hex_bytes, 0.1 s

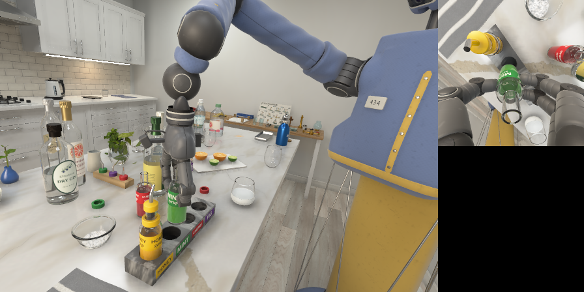R -76 279 476, -1 100 2, -42 -2 91, 36, tips 0 -34 159, 15 24 160, -15 26 160. Base. Camera 423, 3 29 96, 100 -9 0

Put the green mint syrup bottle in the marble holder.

83A7F484D800800800DC6800800800800800800800800800800800800
